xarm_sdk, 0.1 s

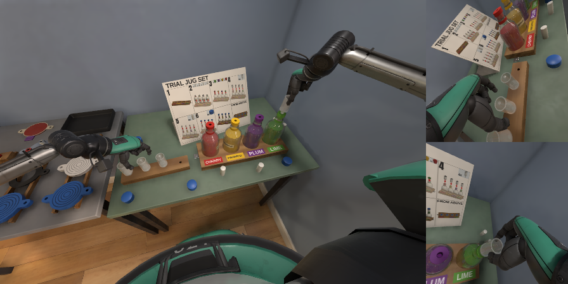R 490 -423 258, 0 -1 -100, 86 -51 0, 16, tips 14 24 124, 15 66 125, 6 45 63, -10 43 56, -22 42 51. L 450 173 104, 1 0 -100, -64 77 -1, 43, tips 15 -7 124, 15 -87 126, 6 -44 74, -10 -40 66, -21 -39 59. Base. Head -14 48. Camera 102 -19 572, 61 -17 -78, -24 -97 1
right.set_servo_cartesian([490.5, -423.0, 257.6, 179.9, 0.5, 59.6])
right.set_gripper_position(144)
right.move_thumb(14.4, 23.8, 124.2)
right.move_index(14.9, 65.6, 125.3)
right.move_middle(6.4, 44.6, 63.0)
right.move_ring(-10.5, 42.5, 56.1)
right.move_little(-22.1, 42.1, 50.8)
left.set_servo_cartesian([449.7, 173.2, 104.4, -179.5, 0.6, -140.4])
left.set_gripper_position(380)
left.move_thumb(15.2, -7.5, 124.5)
left.move_index(15.0, -86.9, 125.8)
left.move_middle(6.5, -43.8, 74.2)
left.move_ring(-10.2, -40.1, 66.1)
left.move_little(-21.2, -39.4, 59.2)
base.move(0.0, 0.0, 0.0)
head.move(-14.2, 47.6)

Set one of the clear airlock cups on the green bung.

right.set_servo_cartesian([490.3, -422.3, 257.4, 180.0, 0.5, 59.6])
right.set_gripper_position(141)
right.move_thumb(15.1, 23.3, 124.2)
right.move_index(14.9, 66.5, 125.3)
right.move_ring(-10.7, 42.8, 56.1)
right.move_little(-21.4, 41.3, 51.4)
left.set_servo_cartesian([451.2, 172.1, 92.8, -179.4, 0.7, -140.4])
left.set_gripper_position(242)
left.move_thumb(15.2, -18.9, 124.5)
left.move_index(15.0, -76.8, 125.8)
left.move_middle(6.5, -43.8, 74.3)
left.move_ring(-10.3, -40.0, 66.2)
left.move_little(-21.6, -39.5, 58.4)
base.move(0.0, 0.1, 0.0)
head.move(-14.1, 47.6)
